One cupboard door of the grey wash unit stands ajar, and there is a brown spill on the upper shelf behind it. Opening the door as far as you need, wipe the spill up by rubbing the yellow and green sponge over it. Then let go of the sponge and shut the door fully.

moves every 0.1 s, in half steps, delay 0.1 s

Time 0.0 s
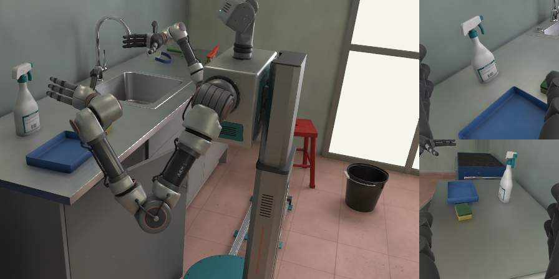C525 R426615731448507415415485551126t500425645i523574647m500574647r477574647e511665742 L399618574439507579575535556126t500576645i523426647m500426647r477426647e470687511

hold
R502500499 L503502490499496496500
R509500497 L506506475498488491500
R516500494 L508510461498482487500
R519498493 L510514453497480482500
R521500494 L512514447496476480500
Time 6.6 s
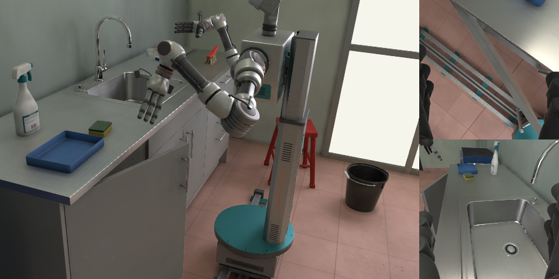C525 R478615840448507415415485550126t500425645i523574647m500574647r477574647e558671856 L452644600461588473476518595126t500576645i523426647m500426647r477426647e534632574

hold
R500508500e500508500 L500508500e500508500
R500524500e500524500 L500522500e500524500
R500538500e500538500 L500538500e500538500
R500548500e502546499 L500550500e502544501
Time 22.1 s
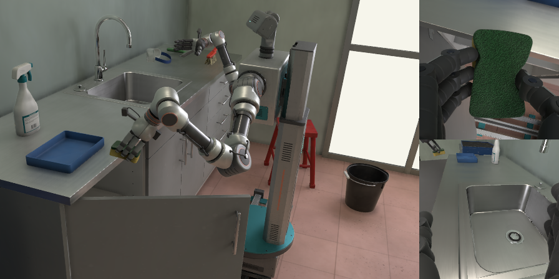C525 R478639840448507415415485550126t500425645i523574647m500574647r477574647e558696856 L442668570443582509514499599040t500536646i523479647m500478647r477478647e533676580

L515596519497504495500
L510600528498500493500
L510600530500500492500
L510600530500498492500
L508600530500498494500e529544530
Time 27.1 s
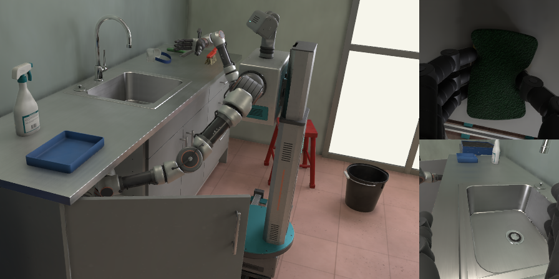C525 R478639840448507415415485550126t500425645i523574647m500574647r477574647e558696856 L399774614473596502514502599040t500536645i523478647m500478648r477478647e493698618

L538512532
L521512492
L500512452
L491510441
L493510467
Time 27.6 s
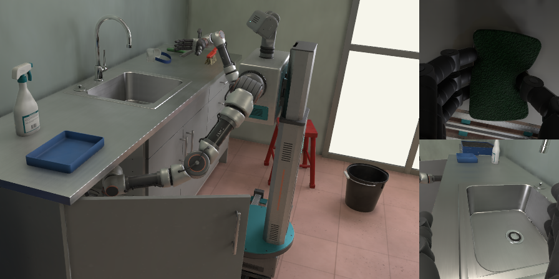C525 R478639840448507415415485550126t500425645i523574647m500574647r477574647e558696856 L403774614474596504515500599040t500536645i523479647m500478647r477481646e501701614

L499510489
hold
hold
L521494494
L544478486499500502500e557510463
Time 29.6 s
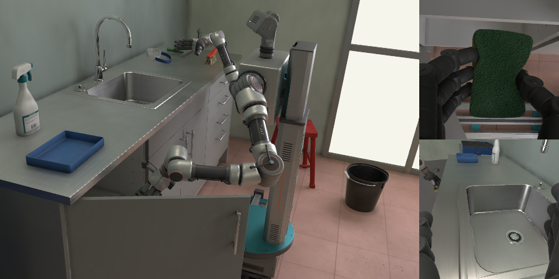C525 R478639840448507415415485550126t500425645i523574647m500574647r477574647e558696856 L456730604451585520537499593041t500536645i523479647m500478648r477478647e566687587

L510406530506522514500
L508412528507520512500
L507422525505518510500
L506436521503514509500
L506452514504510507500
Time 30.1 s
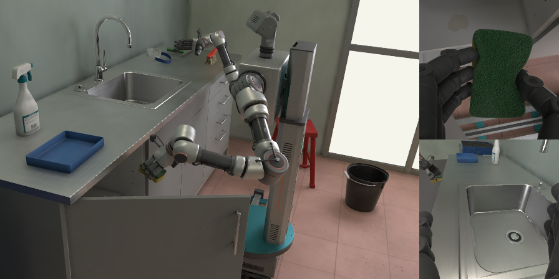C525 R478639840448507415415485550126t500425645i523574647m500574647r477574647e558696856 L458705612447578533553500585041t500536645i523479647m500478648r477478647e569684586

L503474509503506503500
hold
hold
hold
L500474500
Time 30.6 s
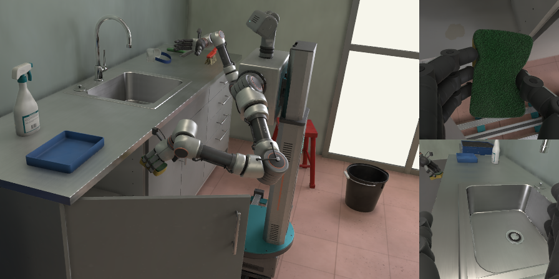C525 R478639840448507415415485550126t500425645i523574647m500574647r477574647e558696856 L459701613446576536556500583041t500536645i523479647m500478648r477478647e568683585

L501446502500502500500
L500426506
L500414508499500498500
L495406509
L488404513499498496500
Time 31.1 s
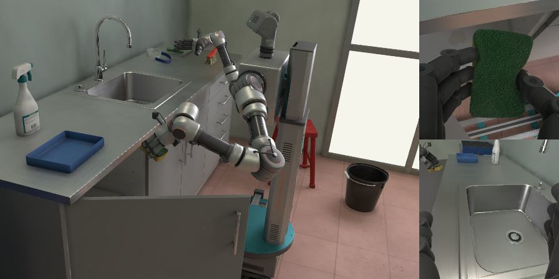C525 R478639840448507415415485550126t500425645i523574647m500574647r477574647e558696856 L459683615447577536556500583041t500536645i523479647m500478648r477478647e563678581

L466412521497492495500
L443428529498484493500
L424454536497478491500
L411478540496476493500
L404492540496474493500
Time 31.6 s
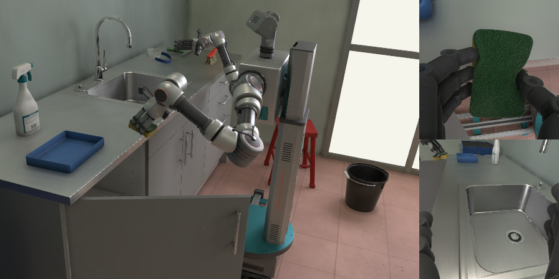C525 R478639840448507415415485550126t500425645i523574647m500574647r477574647e558696856 L445664622448581527545499589041t500536645i523478647m500478648r477478647e541660574

L404498540496474493500
L404502540496474493500
L407506539497474491500
L412520534495478488500
L422534531496484486500
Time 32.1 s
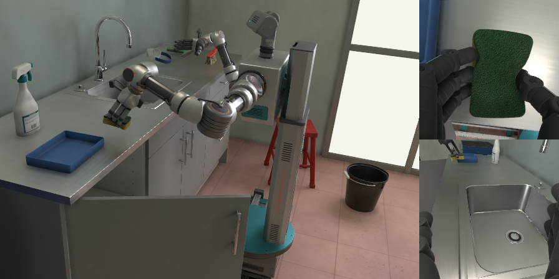C525 R478639840448507415415485550126t500425645i523574647m500574647r477574647e558696856 L419664633452587512522499598041t500536645i523479647m500478648r477478647e514636577

L439544521496490484500e433440542
L454546513497496482500e446448540
L469538507498498487500
L480530504498498491500
L489516501
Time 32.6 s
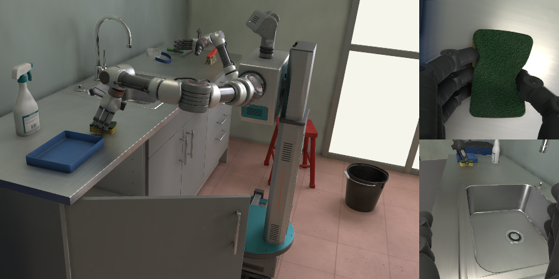C525 R478639840448507415415485550126t500425645i523574647m500574647r477574647e558696856 L405675638465593506515500599041t500536645i523479647m500478648r477478647e496621589

hold
L500502500500500500500
hold
Lr500503500
Lt500498500i500496501m500496500r500496501
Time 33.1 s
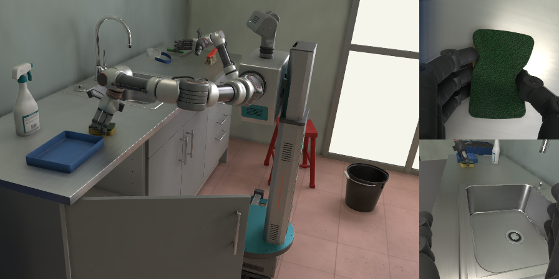C525 R478639840448507415415485550126t500425645i523574647m500574647r477574647e558696856 L404676638466594506515499599041t500536645i523478647m500478648r477478647e494620590

Lt500507500i500483501m500483500r500483501
Lt500513499i500477500m500478499r500478499
Lt500513499i500477498m500478498r500478498
Lt500511499i500483498r500484498
Lt500505500i500492499m500493499r500493499
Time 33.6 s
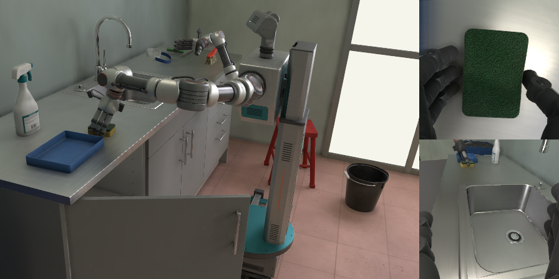C525 R478639840448507415415485550126t500425645i523574647m500574647r477574647e558696856 L404676638466594506515499599074t500547645i523456647m500456647r477456647e494620590

Li500498500
hold
hold
L500480500
L502458499498500499500
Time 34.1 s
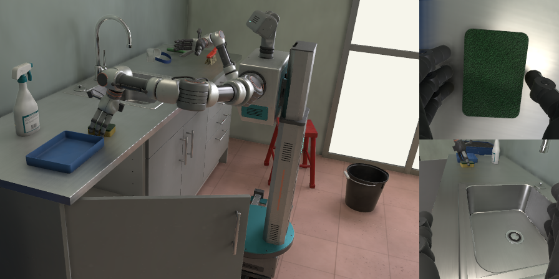C525 R478639840448507415415485550126t500425645i523574647m500574647r477574647e558696856 L404676638466594506515499599081t500551645i523451647m500451646r477451647e494620590

L507444492
L515440479499500504500
L531458453500498513500
L549482429502496520500
L556496417504494522500
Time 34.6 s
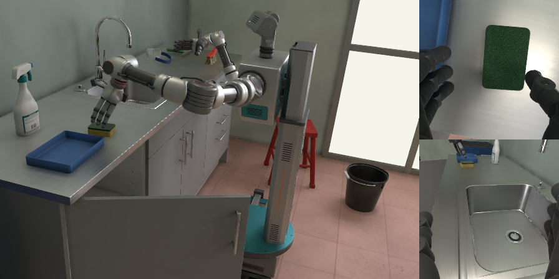C525 R478640840448507415415485550126t500425645i523574647m500574647r477574647e558696856 L409663630459591505514501599082t500551645i523451647m500451646r477451647e500621586

L558502413502494521500
L557504415500496521500
L557504415500494521500e581622487
L559504415501492517500e576606498
L561504414500490513500e569592506
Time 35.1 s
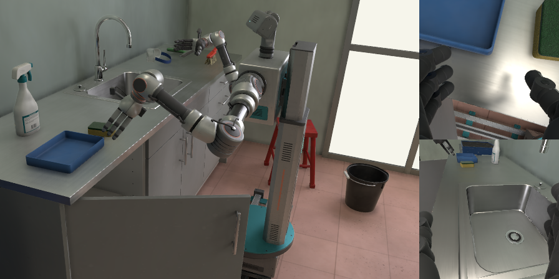C525 R478639840448507415415485550126t500425645i523574647m500574647r477574647e558696856 L425663607441581504508501600081t500551645i523451647m500451646r477451647e524653575

L559506415497488510500e562574510
L558506417496486505500
L562506418498482501500
L562506418496480499500
L562508420495478494500
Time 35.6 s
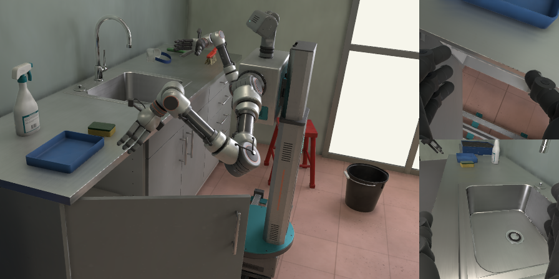C525 R478639840448507415415485550126t500425645i523574647m500574647r477574647e558696856 L442664583436576495495502600081t500551645i523451647m500451646r477451647e541673578

L562508420495476490500
L562508420493476488500
L563508421494474486500
L563506423496474486500
L561508422495474488500
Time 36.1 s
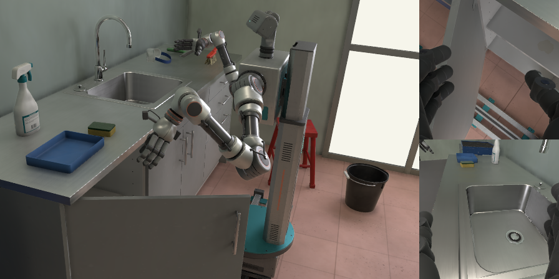C525 R478639840448507415415485550126t500425645i523574647m500574647r477574647e558696856 L459667561446581478473508596081t500551645i523451647m500451646r477451647e550677580

L562508420493474488500
L562508420494474486500
L562506420494474486500
L562506420493474488500
L562508420495474488500
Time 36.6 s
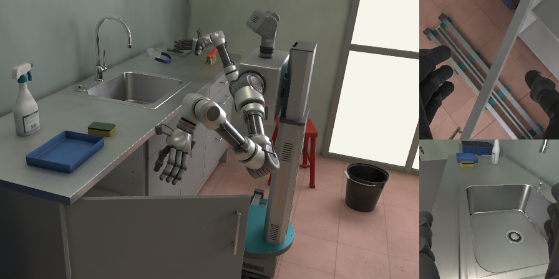C525 R478639840448507415415485550126t500425645i523574647m500574647r477574647e558696856 L477670539463585464452516586081t500551645i523451647m500451646r477451647e558675579

L559512422495474488500
L555526427493476488500
L549544433495480490500e521506506
L535568452496486493500e521524515
L519586472497490495500e521532519
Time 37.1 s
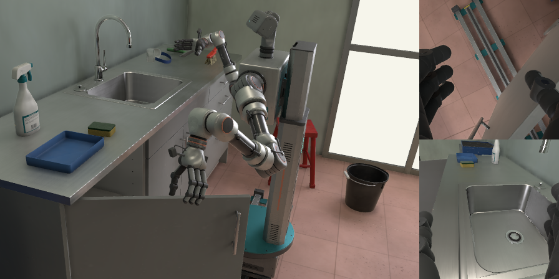C525 R478639840448507415415485550126t500425645i523574647m500574647r477574647e558696856 L493678520480587455437524574081t500551645i523451647m500451646r477451647e565673580

L508590488e521536521
L503586497e516536522
L500572500e513532521
L499556502e507524517
L499532502
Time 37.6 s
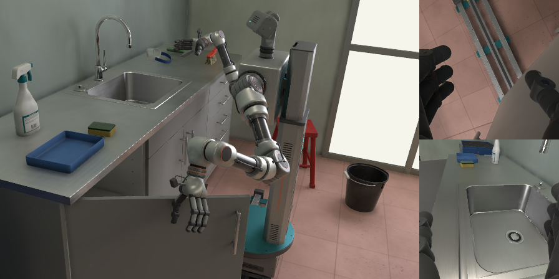C525 R478639840448507415415485550126t500425645i523574647m500574647r477574647e558696856 L495701517483587453435526572081t500551645i523451647m500451646r477451647e569683585

hold
hold
hold
hold
L499500525498504499500
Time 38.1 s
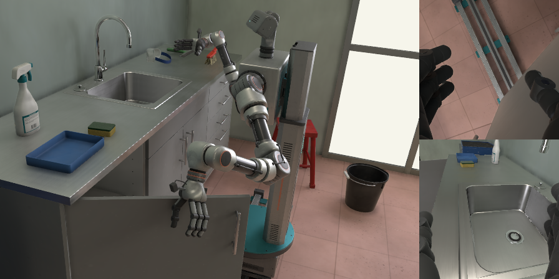C525 R478639840448507415415485550126t500425645i523574647m500574647r477574647e558696856 L495704517483587453435526572081t500551645i523451647m500451646r477451647e570684586

L498502549499508498500
L500502563499508498500
L497504572499510498500e523520520
L496504576500512500500
L495504578501514502500
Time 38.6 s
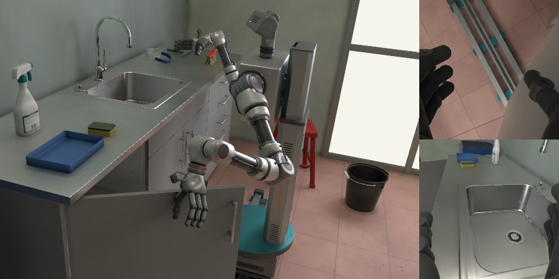C525 R478639840448507415415485550126t500425645i523574647m500574647r477574647e558696856 L494704532481586453441528576080t500550645i523451647m500451646r477451647e575687590

L494508582503516505500
L491510587506518508500e522530532
L486510588508522515500e521538542
L482514588511526520500e523542549
L478518587512528522500e520542552
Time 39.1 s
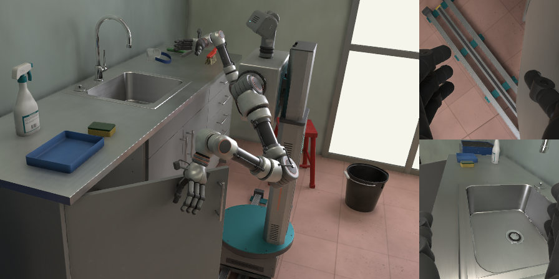C525 R478639840448507415415485550126t500425645i523574647m500574647r477574647e558696856 L491706556465585461453520586081t500550645i523451647m500451646r477451647e581695598

L473522588514528523500e517542553
L465526588514528523500e511542553
L459528588512526522500e504542556
L455530587508526521500e500540554
L452532584506526521500e497538553
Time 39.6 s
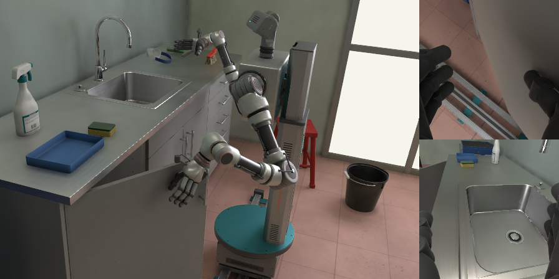C525 R478639840448507415415485550126t500425645i523574647m500574647r477574647e558696856 L481713581440578482474502597079t500549645i523451647m500451646r477451647e585706613

L448530576504524522500e493536552
L448528570502522521500e491532552
L449526564498518520500e488530547
L451524560496516520500e487528544
L450520554497514518500e483524537
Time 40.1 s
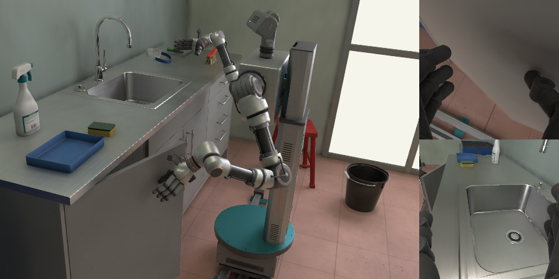C525 R478639840448507415415485550126t500425645i523574647m500574647r477574647e558696856 L467721602424565497495499600081t500550645i523451647m500451646r477451647e583716627

L450518548498512514500e478520531
L453516544498508512500e475520528
L457512539499504510500
L458508535500502508500
L459506532500502506500
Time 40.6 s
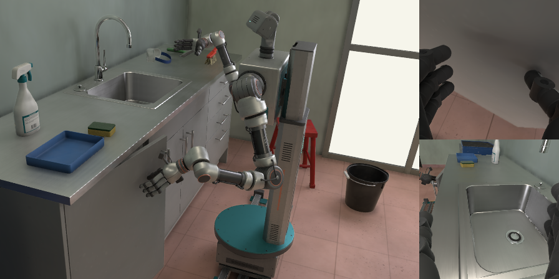C525 R478639840448507415415485550126t500425645i523574647m500574647r477574647e558696856 L453725614417555502503501600081t500550645i523451647m500451646r477451647e577722635

L463506526500500506500
L468506524500500506500
L473504521501500504500e477512520
L478502518501500502500
L481502515499500502500
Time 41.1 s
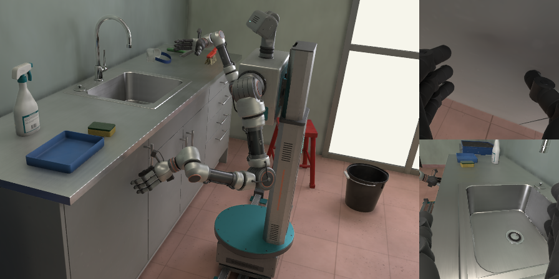C525 R478639840448507415415485550126t500425645i523574647m500574647r477574647e558696856 L444726622414551503503500600081t500550645i523451647m500451646r477451647e570725640

L484502510499500502500
L493502504
hold
hold
L514496488t500502500i500498500m500498500r500498500
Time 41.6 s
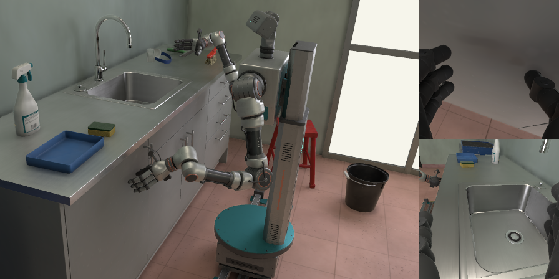C525 R478639840448507415415485550126t500425645i523574647m500574647r477574647e558696856 L441726623414550503503501600081t500550645i523451647m500451646r477451647e567726642

L531492474t500508500i500492500m500492500r500492500
L543488461t500513500i500487500m500487500r500487500e537484482
L547486456t500518500i500483500m500483500r500486500
L547486456t500517500i500484500m500486501r500482500
L546488458t500515499i500490500m500486500r500487500
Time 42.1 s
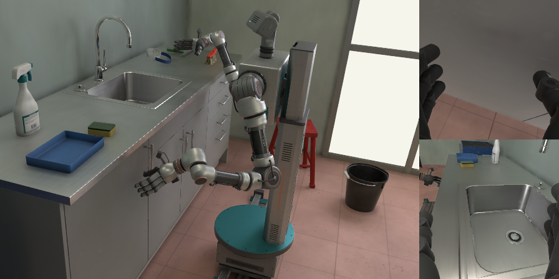C525 R478639840448507415415485550126t500425645i523574647m500574647r477574647e558696856 L451723614414550503503501600109t500564646i523437647m500437647r477438647e575723637

L540490464t500509500i500492500r500491500
L531492472e525488495
L517496484t500502500
hold
L500500500
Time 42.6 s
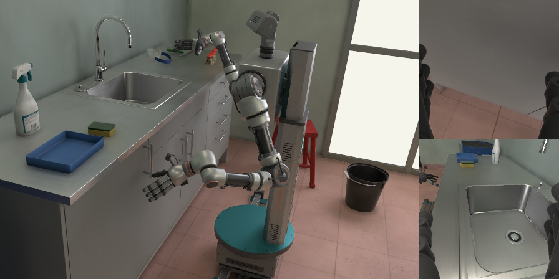C525 R478639840448507415415485550126t500425645i523574647m500574647r477574647e558696856 L459721607413550503503500600126t500575645i523426647m500426647r477426647e583719634

L500500500
hold
hold
hold
hold
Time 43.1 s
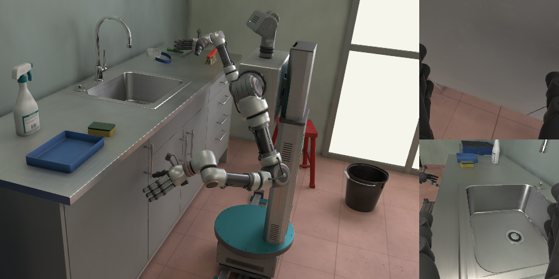C525 R478639840448507415415485550126t500425645i523574647m500574647r477574647e558696856 L459721607414550503503501600126t500576645i523426647m500426647r477426647e583719634

hold
hold
hold
hold
hold
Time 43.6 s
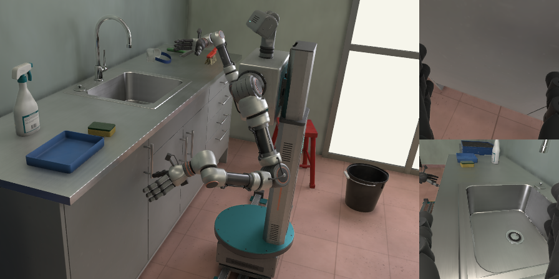C525 R478639840448507415415485550126t500425645i523574647m500574647r477574647e558696856 L459721607414550503503501600126t500576645i523426647m500426647r477426647e583719634

hold
hold
hold
hold
hold
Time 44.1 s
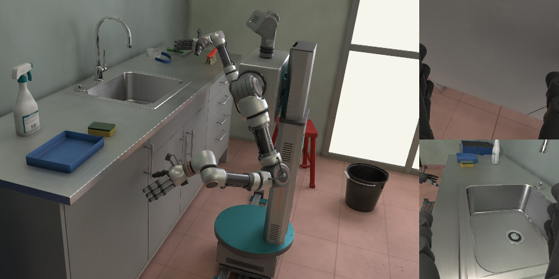C525 R478639840448507415415485550126t500425645i523574647m500574647r477574647e558696856 L459721607414550503503501600126t500576645i523426647m500426647r477426647e583719634

done
